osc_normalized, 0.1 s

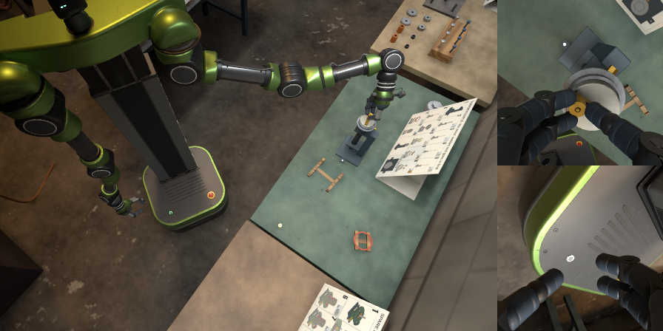R 100 -252 403, -4 54 -84, -72 57 40, 29, tips 0 -24 145, 12 23 147, -12 23 146. L 377 848 1023, 0 0 -100, 92 -38 0, 6, tips 0 13 145, 12 -12 146, -12 -9 147. Base. Camera 788 142 2042, -37 15 -92, 41 91 -2

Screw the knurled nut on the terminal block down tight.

[0.000, 0.000, 0.000, 0.000, 0.000, 0.000, 0.54, 0.000, 0.000, 0.000, 0.000, 0.000, 0.000, 0.000, 0.000, 0.000, 0.000, 0.000, 0.000, 0.001, -0.003, 0.124, 0.84, 0.000, 0.010, -0.001, 0.000, -0.010, 0.001, 0.000, -0.011, 0.001, 0.000, 0.000, 0.000]
